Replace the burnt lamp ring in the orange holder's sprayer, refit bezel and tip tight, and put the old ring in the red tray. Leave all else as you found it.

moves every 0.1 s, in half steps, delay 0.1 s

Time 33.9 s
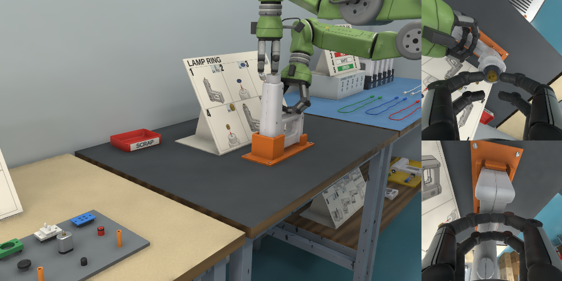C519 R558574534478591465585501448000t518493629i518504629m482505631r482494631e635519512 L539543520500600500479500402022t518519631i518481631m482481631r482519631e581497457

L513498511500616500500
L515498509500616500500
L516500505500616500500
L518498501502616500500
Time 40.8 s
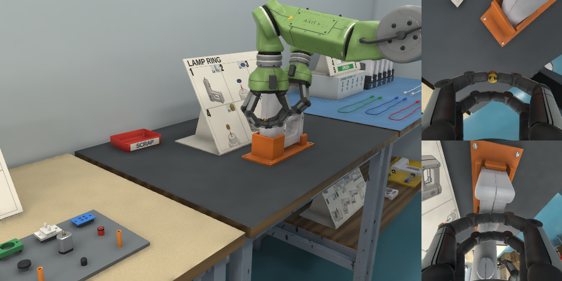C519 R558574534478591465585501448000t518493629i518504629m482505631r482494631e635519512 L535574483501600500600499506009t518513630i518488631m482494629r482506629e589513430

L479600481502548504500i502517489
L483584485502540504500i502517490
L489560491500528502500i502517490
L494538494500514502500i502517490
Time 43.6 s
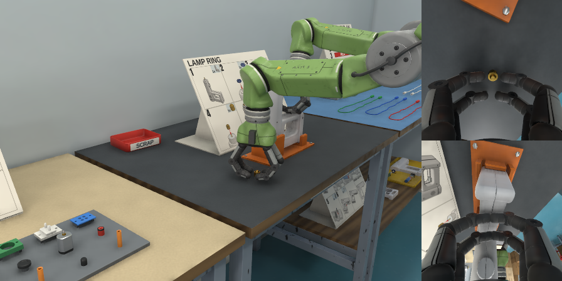C519 R558574534478591465585501448000t518493629i518504629m482505631r482494631e635519512 L529601479500600501593500465027t518523630i518480631m482484630r482516630e586522429

L502452504t500504500
L505434510
L507412516
L507394522
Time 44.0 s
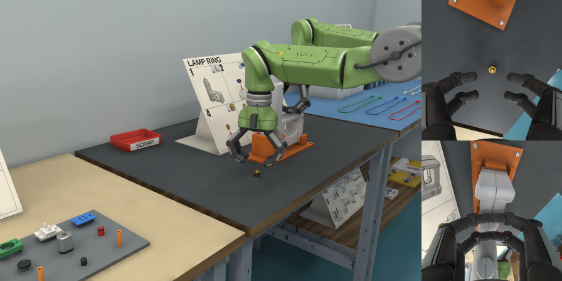C519 R558574534478591465585501448000t518493629i518504629m482505631r482494631e635519512 L530590480500600501593500464046t518532631i518469631m482470631r482530631e588519429

L510384527
L512382531498498498500e490454525
L512384535
L515386543
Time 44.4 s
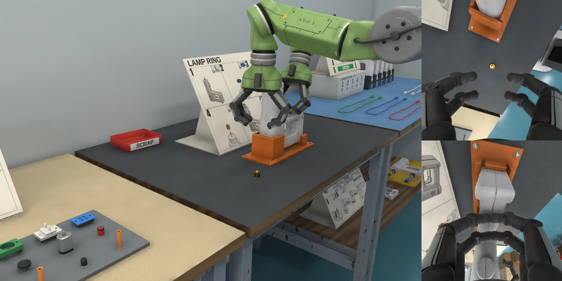C519 R558574534478591465585501448000t518493629i518504629m482505631r482494631e635519512 L532567485500600501594501465046t518531631i518469631m482469631r482531631e587511432

L519392553500498498500
L524398565
L529416576
L534442588500498500500
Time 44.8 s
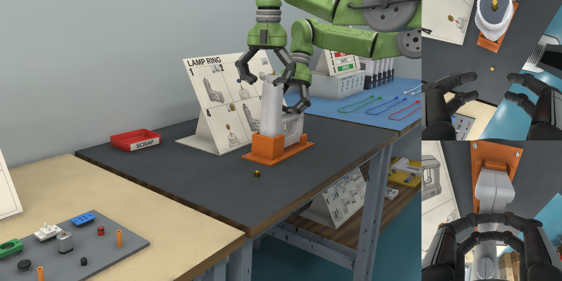C519 R558574534478591465585501448000t518493629i518504629m482505631r482494631e635518512 L535543497500600501594500466046t518531631i518469631m482469631r482531631e585497439

L533468584
Re498500500 L526488564e495484548
L517498539
L507500516
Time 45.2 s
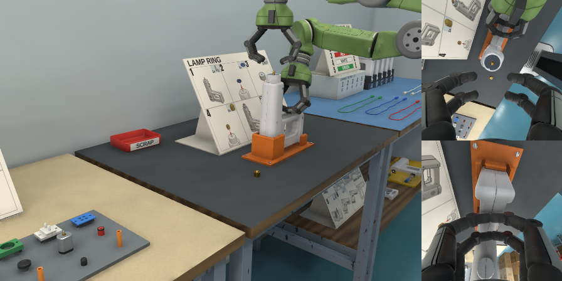C519 R558574534478591465585501448000t518493629i518504629m482505631r482494631e635518512 L542535514500600500594500467046t518531631i518469631m482469631r482531631e584489451

hold
hold
hold
hold
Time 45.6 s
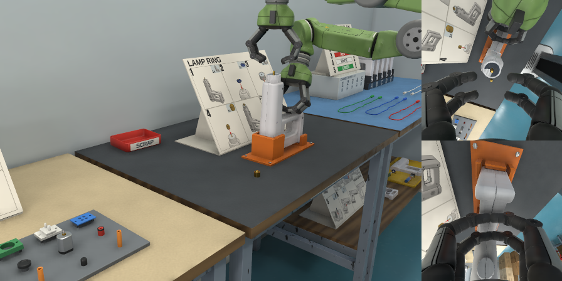C519 R558574534478591465585501448000t518493629i518504629m482505631r482494631e635518512 L543535516500600500594500467046t518531631i518469631m482469631r482531631e584489453

L500500496
hold
hold
hold
L504516508
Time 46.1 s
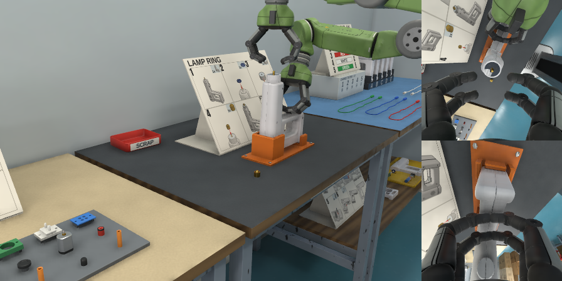C519 R558574534478591465585501448000t518493629i518504629m482505631r482494631e635518512 L542536516500600500594500467046t518531631i518469631m482469631r482531631e584489452

L509530515
L509532515
L505526510500500500500
L502524504
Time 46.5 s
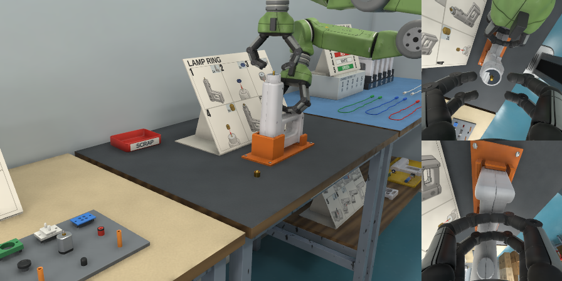C519 R558574534478591465585501448000t518493629i518504629m482505631r482494631e635518512 L543541519500600500594500467046t518531631i518469631m482469631r482531631e584491454

L502524500
L502526498
L502524498
L502514498
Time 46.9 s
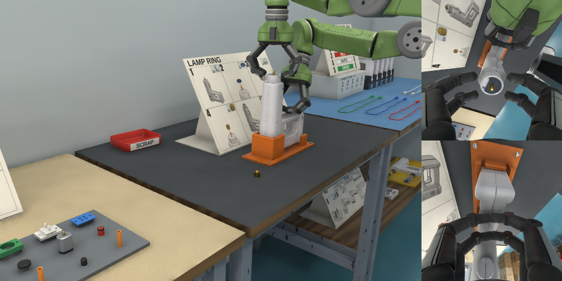C519 R558574534478591465585501448000t518493629i518504629m482505631r482494631e635518512 L544546519500600500594500467046t518531631i518469631m482469631r482531631e584493454

hold
hold
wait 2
Lt500498500i500503500m500503500r500497500
Lt500496500i500505500m500505500r500495500
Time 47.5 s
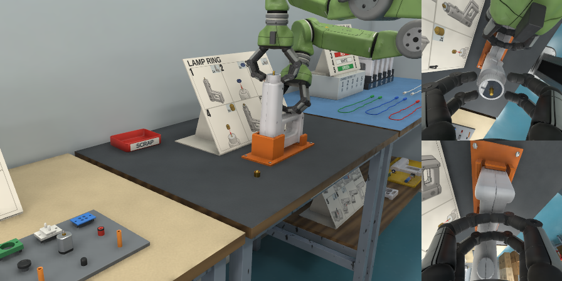C519 R558574534478591465585501448000t518493629i518504629m482505631r482494631e635518512 L544548519500600500594500467046t518531631i518469631m482469631r482531631e584494454

Lm500505500
Lt500494500i500505500m500505500r500495500
Li500505500m500505500r500495500
Li500505500m500505500r500495500
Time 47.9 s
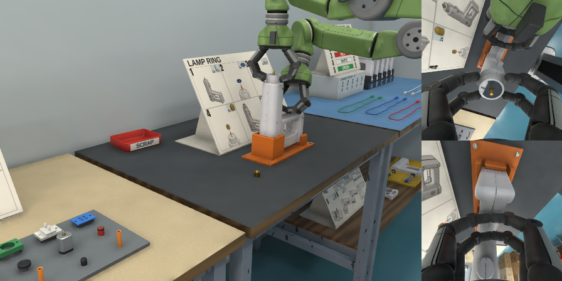C519 R558574534478591465585501448000t518493629i518504629m482505631r482494631e635518512 L544548519500600500594500467035t518526631i518474631m482475631r482525631e584494454

Lt500498500i500505500m500505500r500495500
Lt500498500i500505500m500505500r500495500
Lt500497500i500505500m500505500r500495500
Lt500496500i500505500m500505500r500495500
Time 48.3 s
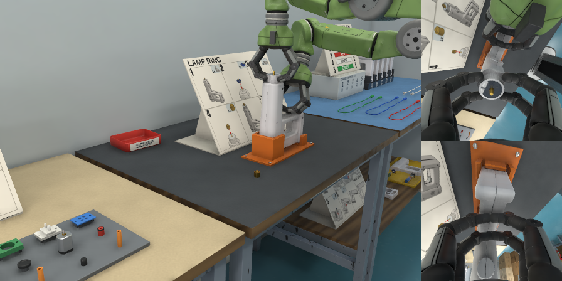C519 R558574534478591465585501448000t518493629i518504629m482505631r482494631e635518512 L544548519500600500594500467027t518523631i518480631m482480631r482519631e584494454

Lt500496500i500500499m500499500r500499500
Lt500496500i500499500
Lt500498498i500506497m500506497r500495497
Lt500494496i500514494m500515493r500487494
Lt500492495i500517492m500518491r500485492
hold
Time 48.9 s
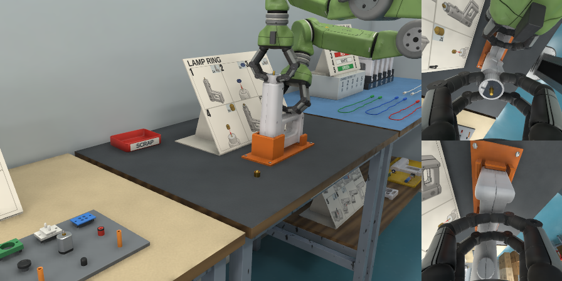C519 R558574534478591465585501448000t518493629i518504629m482505631r482494631e635518512 L544548519500600500594500467023t518520631i518481631m482482631r482518631e584494454

Lt500491495r500484492
Li500517491
Lt500490494m500517491r500483491
hold
Li500518490m500518490
Lr500482490
Li500519490m500519490
L502492498t500489493m500519489
L502486498i500519489r500481489
L500480498t500488492i500520488m500521488r500480488
L500482498
L500476498t501487492i500521488m500521487r500479488
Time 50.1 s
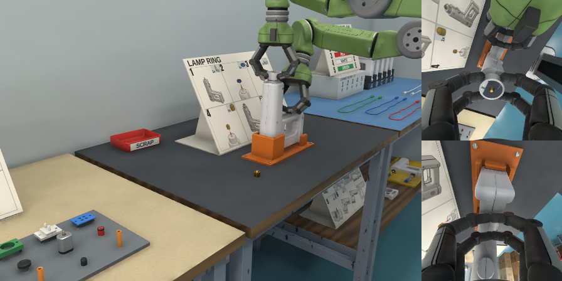C519 R558574534478591465585501448000t518493629i518504629m482505631r482494631e635518512 L544546519500600500594500467023t518520631i518482631m482482631r482518631e584493454

L502470498m500522487
L502468498
L500468498
L500480498
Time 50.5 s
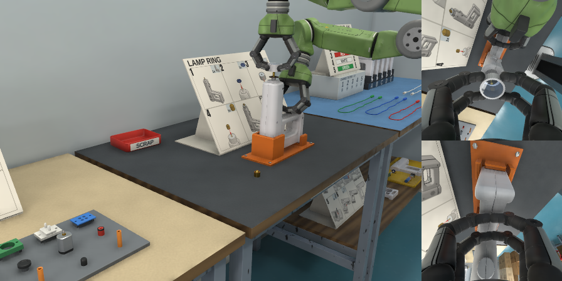C519 R558574534478591465585501448000t518493629i518504629m482505631r482494631e635518512 L544540519500600500594500467022t519520630i518482631m482484631r482518631e584490454

Lm500519488r500478487
hold
hold
Rt500504498i500493496m500491494r500509494 L485496477
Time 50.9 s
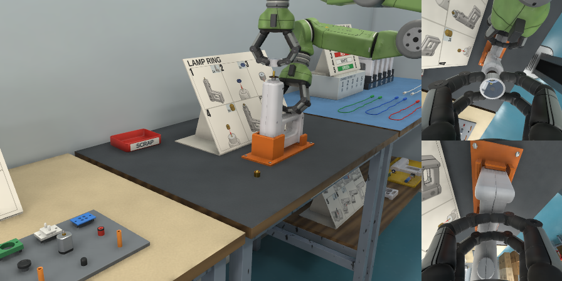C519 R558574534478591465585501448000t518493629i518504629m482505631r482494631e635518512 L544538519500600500594500467022t520519630i518481631m482484631r482518631e584488455

R502502498t500498500i500502499m500500497r500501497 L467494452e486510475
R502490498t500491502i500511501m500510499r500491499 L449492429e482512465
R502472496500500498500t500489503i500515502m500513500r500487500 L439490416e478512461
R502450498506500496500t500491501i500512502 L432488410
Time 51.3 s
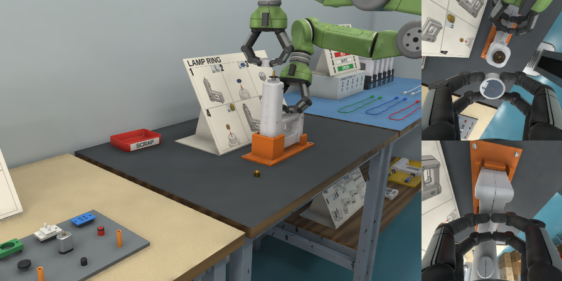C519 R558573534478591464585500448005t518488630i518509629m482509630r482491629e635518512 L535536509500600500594500467022t520519630i518481631m482484631r482518631e582490450

R502434496512500493500r500493501 L430490406
R495408490517500489500 L432488406
R487392481523500485500 L432488408
R470390464525500484500 L432492408
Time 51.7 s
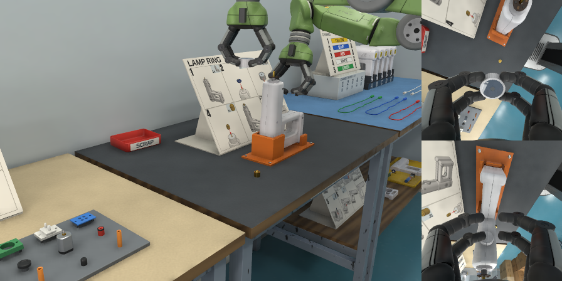C519 R558557534483595474585500447021t518481630i518518631m482518631r482482630e634513510 L520534489500600501594500467022t520519630i518481631m482484631r482518631e577491440

R454400445525500482500 L430492406
R439426428525500482500 L432492412e464502470
R435454420523500485500 L439494420e464504474
R446476431517498489500 L454494435e471498480
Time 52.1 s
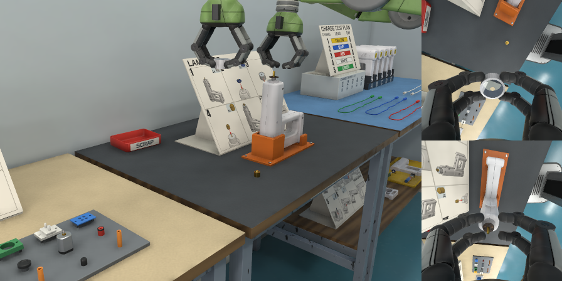C519 R547539522495600492585500447021t518481630i518518631m482518631r482482630e623500505 L505533470501600500594499467022t520519630i518482631m482484631r482518631e570490433

R463486450512500493500 L469494456e481490485
R484496475506500498500e481492489 L489496479e492490495
R500498494e488504497
Re494506500 Lt499488493i501521487m501518488r501478487
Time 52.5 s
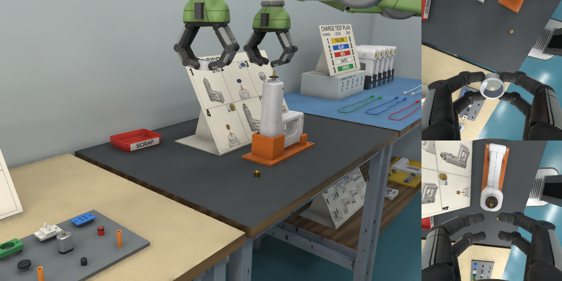C519 R540537513500600500585500448021t518481630i518518631m482518631r482482630e614494499 L499532462501600500594499467022t520519630i518482631m482484631r482518631e566489429

hold
Li501521487m501518489r501479488
Li501521487m501518488r501479487
Li501521487m501518488r501479487
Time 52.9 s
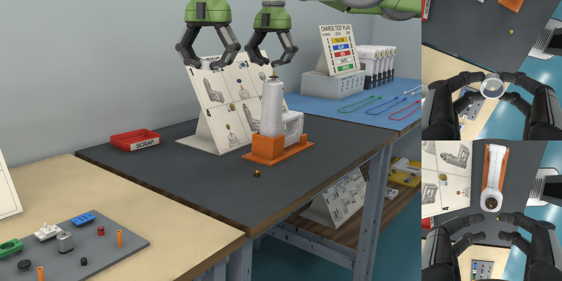C519 R540537513500600500585500448021t518481630i518518631m482518631r482482630e613495499 L499532462500600500594500467022t519520631i518482631m482484631r482518631e567489429

R502498502 Li501521487m501518488r501479487
L504498502i501521487m501518488r501479487
Li501521487m501518488r501479487
R504500500 Li501521487m501518489r501479487
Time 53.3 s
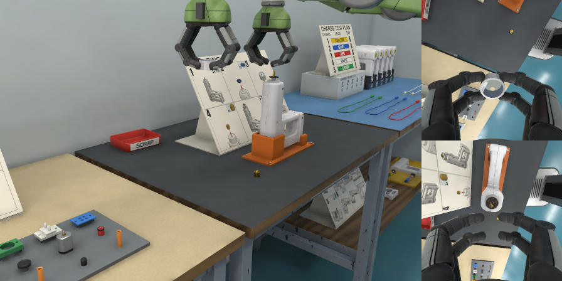C519 R540537513500600500585500448021t518481630i518518631m482518631r482482630e613495499 L499532462500600500594500467022t519519630i518482631m482484631r482518631e567489429

Li501521487m501518489r501479487
R508504507 Li501521487m501518489r501479488
R519512523 Li501521487m501518488r501479487
R524520531 Li501521487m501518488r501479487
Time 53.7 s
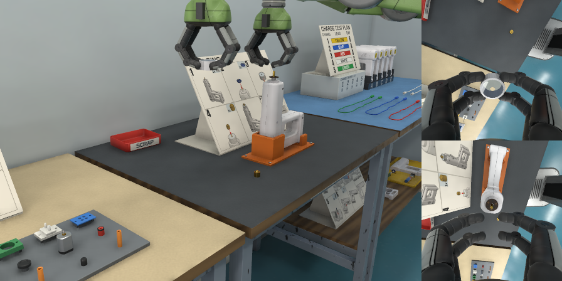C519 R541538515500600500585500448021t518481630i518518631m482518631r482482630e614496499 L499532462500600500594500467022t519519630i518481631m482484631r482518631e566489429

R522520527 Li501521487m501518489r501479487
R515520519 Li501521487m502518489r502479487
R508524507 Li502521487m502518489r502479488
R504524500 Li502522487m502518489r502479488
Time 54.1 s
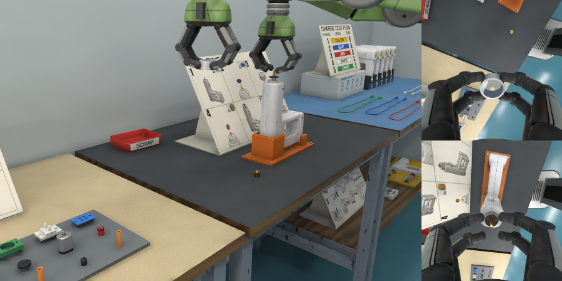C519 R544543520500600500585500448021t518481630i518518631m482518631r482482630e617499501 L499532462500600500594500467022t519519630i518481631m482484631r482518631e566489429

R502524498 Li502522487m502518489r502479487
R502518500 Li502522487m502518489r502479487
R502508500 Li502522487m502518489r502479487
Li502522487m502518489r502479487
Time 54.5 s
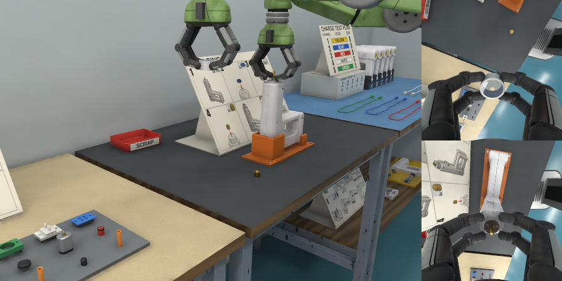C519 R544547520500600500585500448021t518481630i518518631m482518631r482482630e617502501 L499532462500600500594500467022t519519630i518481631m482484631r482518631e566489429

Li502522487m502518489r502479487
Li502522487m502518489r502479487
Li502522487m502518489r502479487
Li502522487m502518489r502479487
R504498500 Li502522487m502518489r502479488
Li502522487m502518489r502479487
Li502522487m502518489r502479487
R504498500 Li502522487m502518489r502479487
Li502522487m502518489r502479487
Rt500504500i500497500m500497500r500503500 Li502522487m502518489r502479487
Rt500506500i500495500m500495500r500505500 Li502522487m502518489r502479487
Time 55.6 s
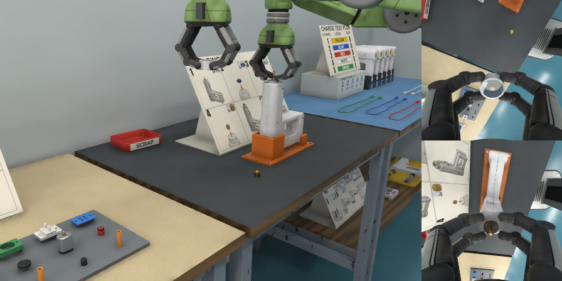C519 R544547520500600500585500448021t518481630i518518631m482518631r482482630e618502501 L499532462500600500594500467022t519520631i518481631m482484631r482518631e566489429

Ri500495500m500495500 Li502522486m502518489r502479487
Rt500504500i500495500m500494500r500505500 Li502522486m502518489r502479487
Ri500495500m500494500r500505500 Li502522486m502518489r502479487
Rt500503500i500495500m500494500r500505500 Li502522486m502518489r502479487
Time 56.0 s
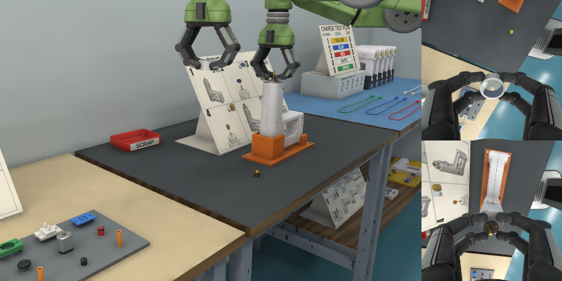C519 R544547520500600500585500448010t518487630i518513631m482513631r482486631e618502501 L499532462500600500594500467022t519520631i518481631m482484631r482518631e566489429

Rt500503500i500495500m500494500r500505500 Li502522486m502518489r502479487
Rt500504500i500495500m500494500r500505500 Li502522486m502518489r502479487
Rt500504500i500495500m500499499r500505500 Li502522486m502518489r502479487
Rt500504500r500499500 Li502522486m502518489r502479487
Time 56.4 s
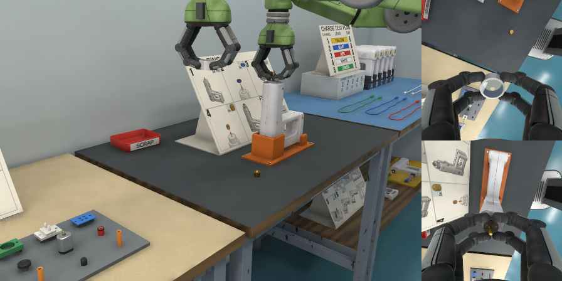C519 R544547519500600500585500448001t518491631i518508631m482507631r482491631e618502501 L499532462500600500594500467022t519520631i518481631m482484631r482518631e566489429

Rt500504500r500499499 Li502522486m502518489r502479487
Rt500501498i500496497m500494497r500504497 Lt499487492i502522486m503518489r502479487
Rt500503497i500493495m500490496r500508496 Li502522486m503518489r502479487
Ri500492495m500490496r500509496 Li503522486m503518489r503479487
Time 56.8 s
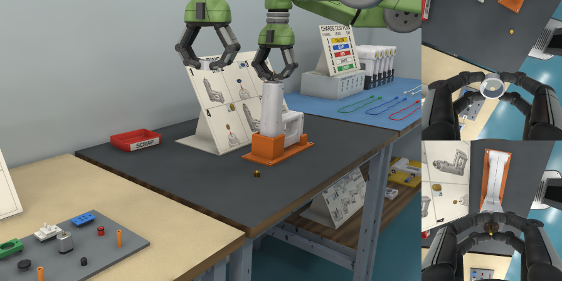C519 R544547520500600500585500448000t518493631i518506632m482507631r482492630e618502501 L499532462500600500594500467022t519520631i518482631m482484631r482518631e566489429

Ri500494496m500493497r500507497 Li503522486m503518489r503479487
Li503522486m503518489r503479487
Li503522486m503518489r503479487
R502492500 Li503522486m503518489r503479487
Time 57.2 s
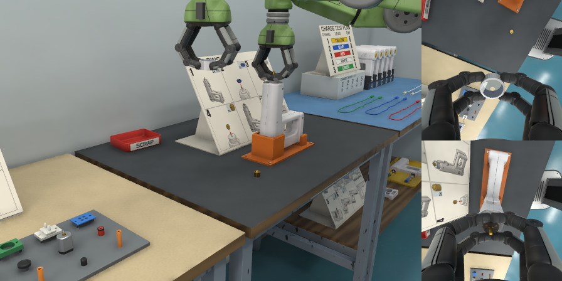C519 R544547519500600500585500448000t518493630i518505630m482505630r482493630e618502501 L499532462500600500594500467023t518520631i518481631m482484631r482518631e566489429

R502486500i500494497 Li503522486m503518489r503479487
R504482500m500493496r500507496 Li503522486m503518489r503479487
R504482500 Li503522486m503518489r503479487
R502476500m500494497r500507497 Li503522486m503518489r503479487
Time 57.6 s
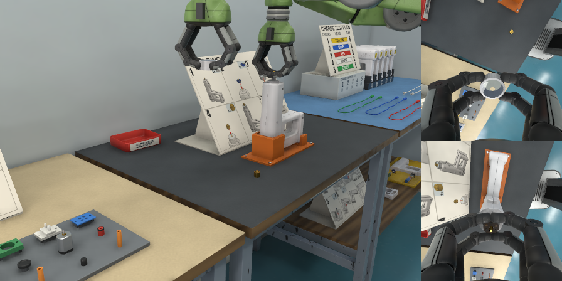C519 R544545519500600500585500448000t518493630i518505630m482505630r482493630e618501501 L499532462500600500594500467023t518520631i518481631m482484631r482518631e566489429

R502472502 Li503522486m503518489r503479487
R504468500 Li503522486m503518489r503479487
R504468500 Li503522486m503518489r503479487
R502480500m500493496 Li503522486m503518489r503479487
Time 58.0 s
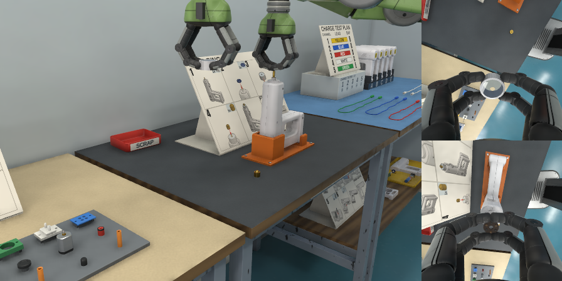C519 R544540520500600500585500448000t518493630i518505630m482505631r482493631e617498501 L499532462500600500594500467023t518520631i518481631m482484631r482518631e566489429

R502492500 Li503522486m503518489r503479487
Li503522486m503518489r503479487
Li503522486m503518490r503479487
Li503522486m503518490r503479487
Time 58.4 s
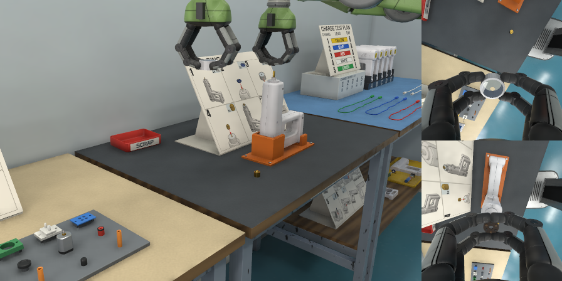C519 R544537519500600500585500448000t518493630i518505630m482505631r482493631e617496501 L499532462500600500594500467023t518521631i518481631m482484631r482518631e566489429

Li503522486m503518490r503479487 B504499506
Li503522486m503518490r503479487 B511498516
Li503522486m503518490r503479487 B519498528
R496504504500500498500 Li503522486m503518490r503479487 B527497538
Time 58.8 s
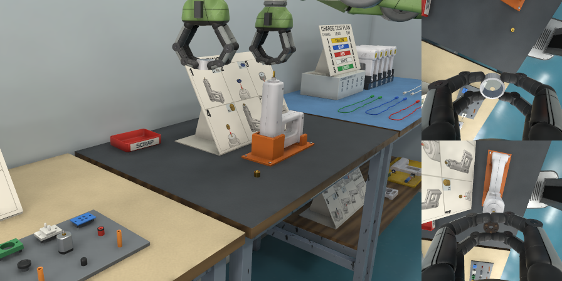C519 R540537517499600500587501450000t518493630i518505630m482505631r482493631e614496502 L497532459500600500595500470023t518521631i518481631m482484631r482518631e565489428

Li503522486m503518490r503479487 B534496548
Li503522486m503518490r503479487 B539496557
Li503522486m503518490r503479487 B544496564
Li503522486m503518490r503479487 B548496570
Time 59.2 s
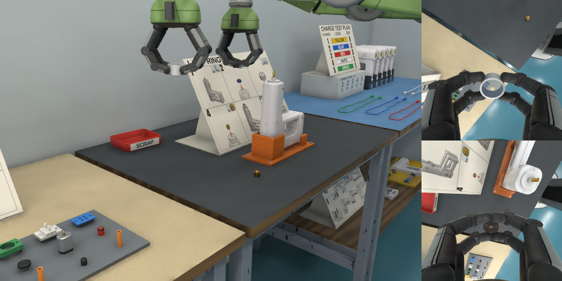C519 R516538508501600500593499464000t518493630i518505630m482505631r482493631e593496504 L482532444500600500599500485023t518521631i518481631m482484631r482518631e556489424

R506496496 Li503522486m503518490r503479487 B550496573
Li503522486m503518490r503479487 B551496575
Li503522486m503518490r503479487 B551495574
Li503522486m503518490r503479487 B550495572
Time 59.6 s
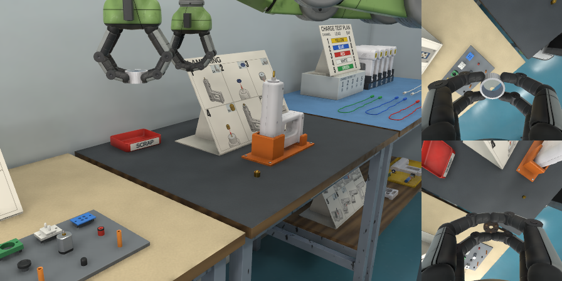C519 R486537488500600500599500485000t518493630i518505630m482505631r482493631e563496500 L467532417500600500600500507023t518521631i518481631m482484631r482518631e543489414

Li503522486m503518490r503479487 B547496568
L506496500i503522486m503518490r503479487 B543496563
Li503522486m503518490r503479487 B537496554
R506496500500500502500 Li503522486m503518490r503479487 B531497546
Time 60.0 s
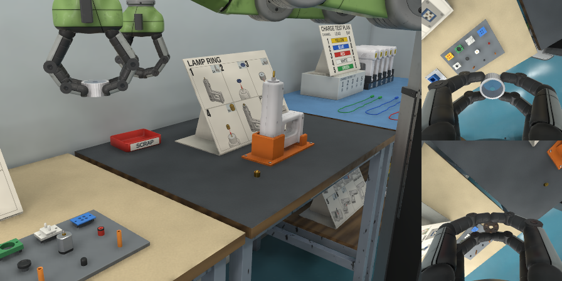C519 R463538464501600500600499505000t518493630i518505630m482505631r482493631e536496491 L458532391500600500597500526023t518521631i518481631m482484631r482518631e534489403

Li503522486m503518490r503479487 B525498536
R506496502 Li503522486m503518490r503479487 B517498525
Li503522486m503518490r503479487 B509498513
Li503522486m503518490r503479487
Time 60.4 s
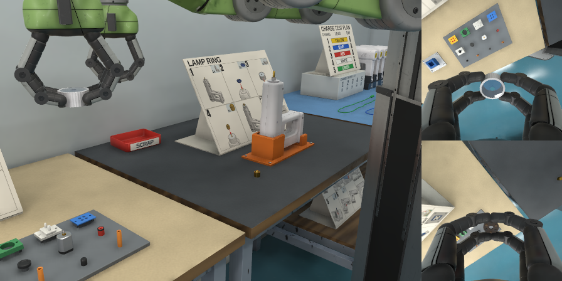C519 R453538450500600500599500515000t518493630i518505630m482505631r482493631e522496484 L456532377500600500594500535023t518521631i518481631m482484631r482518631e530489396

Li503522486m503518490r503479487
Li503522486m503518490r503479487
Li503522486m503518490r503479487
Li503522486m503518490r503479487
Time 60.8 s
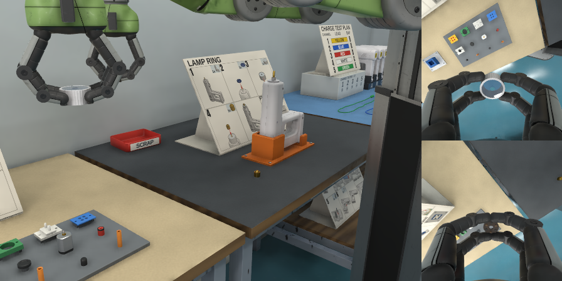C519 R454537451500600500599500515000t518493630i518505630m482505631r482493631e521496483 L457532378500600500593500536023t518521631i518481631m482484631r482518631e529489396

Li503522486m503518490r503479487
Li503522486m503518490r503479487
R504498502 Li503522486m503518490r503479487
Li503522486m503518490r503479487
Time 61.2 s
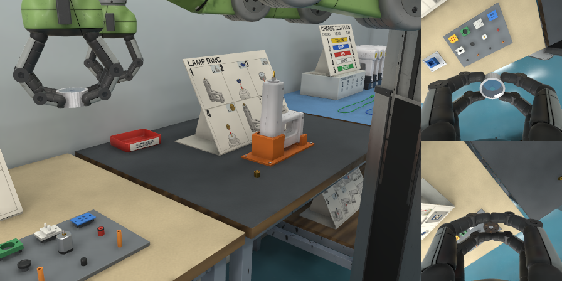C519 R453538450500600500599500515000t518493630i518505630m482505631r482493631e520496483 L456532378500600500593500536023t518521631i518481631m482484631r482518631e529489396

Li503522486m503518490r503479487
R501504514500512500500 Li503522486m503518490r503479487
R496514536502532500500 Li503522486m503518490r503479487
R494526563504552500500 Li503522486m503518490r503479487
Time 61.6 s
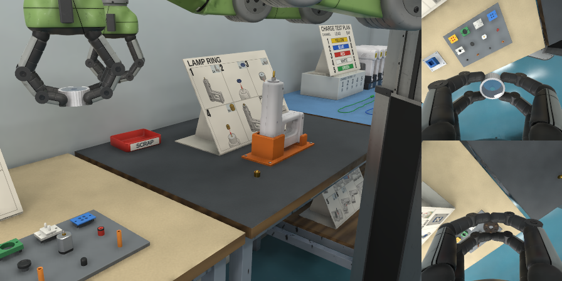C519 R453538452500600500600500508000t518493630i518505630m482505631r482493631e521496484 L456532378500600500593500536023t518521631i518481631m482484631r482518631e529489396

R491536587504568500500 Li503522486m503518490r503479487
R490542601506578502500t500504498i500493496m500492496r500508496 Li503522486m503518490r503479487
R491544607506584502500t500504497m500492495r500508495 Li503522486m503518490r503479487
R491544607508586503500t500505497i500492495m500491495r500509495 Li503522486m503518490r503479487
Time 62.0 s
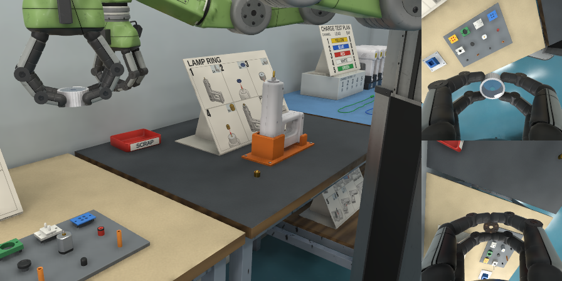C519 R451546471501600504591501458000t518493630i518504630m482505631r482493631e522503490 L456532378500600500593500536023t518521631i518481631m482484631r482518631e529489396

R489544605508586503500 Li503522486m503518490r503479487
R489544603508586505500 Li503522486m503518490r503479487
R489544605508586505500 Li503522486m503518490r503479487
R491544605508586507500 Li503522486m503518490r503479487
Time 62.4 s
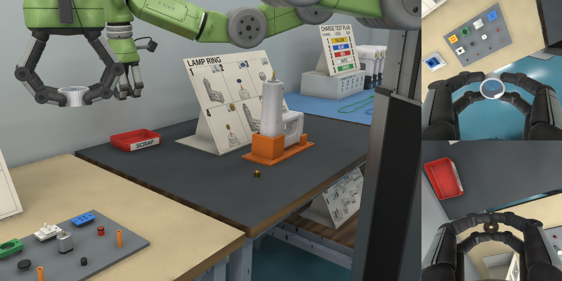C519 R448556494502600508546506412000t518493630i518504630m482505631r482494631e521512498 L456532378500600500593500536023t518521631i518481631m482484631r482518631e529489396

R489542605509586509500 Li503522486m503518490r503479487
R491542605509586509500 Lt500486491i503522486m503518490r503479487
R491542605509586511500 Li503522486m503518490r503479487
R490542601509582511500 Li503522486m503518490r503479487
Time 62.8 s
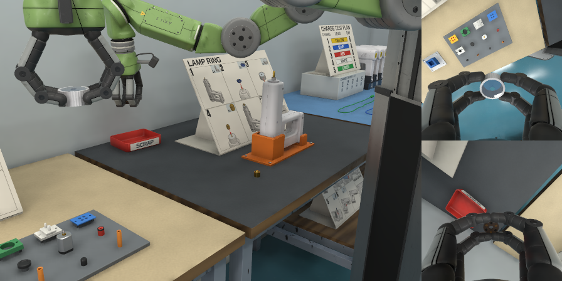C519 R446566517503599512483513402000t518493630i518504630m482505631r482494631e520518506 L456532378500600500593500536023t518521631i518481631m482484631r482518631e529489396

R490540595509576511500 Li503522486m503518490r503479487
R491532579509566509500 Li503522486m503518490r503479487
R494524559507550510500 Li503522486m503518490r503479487
R498512534504530508500 Li503522486m503518490r503479487
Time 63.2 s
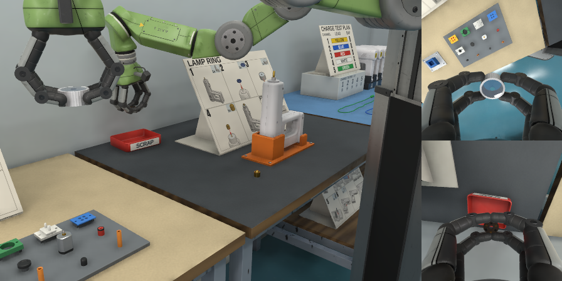C519 R443574536504599516435515425000t518493630i518504630m482505631r482494631e517520513 L456532378500600500593500536023t519521631i518481631m482484631r482518631e529489396

R503504514502514504500 Li503522486m503518490r503479487
Rt500504498i500493496m500492496r500508496 Li503522486m503517490r503479487
R502498498t500503498i500494497m500493496r500507496 Li503522486m503517490r503479487
Li503522486m503517490r503479487
